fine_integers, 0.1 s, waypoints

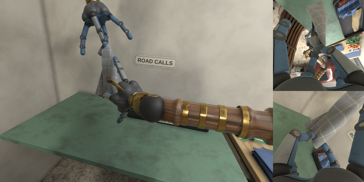R 507 38 250, 69 70 -17, 71 -70 0, 40, tips 0 -29 179, 145 0 158, 0 30 179, -146 0 157. L 552 108 450, -17 -38 -91, 96 14 -24, 0, tips 0 10 182, 115 0 177, 0 -8 183, -115 0 177. Base. Camera -42 -196 485, 90 22 -36, 26 -96 6
50697,3782,24960,-19229,-8006,-16149,3959,0,-2903,17916,14513,-3,15843,10,3016,17918,-14596,2,15731,55231,10782,44966,18892,22760,-6282,0,0,1046,18223,11520,23,17706,6,-785,18283,-11532,6,17705,0,0,0

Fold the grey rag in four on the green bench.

50660,3774,24948,-19207,-8039,-16125,2570,0,-2106,17923,14654,-3,15777,9,2240,17927,-14611,2,15822,55260,10737,44964,18897,22760,-6281,0,0,-754,17226,11586,22,17693,-37,1601,17013,-11589,6,17727,-16,-63,-1
